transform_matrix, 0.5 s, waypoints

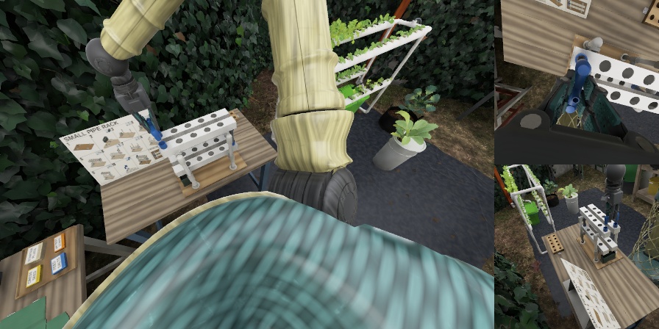R 663 -213 420, 0 0 -100, -37 -93 0, 16. Base. Camera 81 -56 853, 34 -44 -83, -80 -60 -1
matrix: 0.928 -0.372 0.004 0.663 -0.372 -0.928 0.003 -0.213 0.002 -0.005 -1.000 0.420; gripper: 0.016
base: 0.000 0.000 0.000

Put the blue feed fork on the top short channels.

matrix: 0.932 -0.363 0.012 0.665 -0.364 -0.932 0.009 -0.214 0.008 -0.012 -1.000 0.381; gripper: 0.000
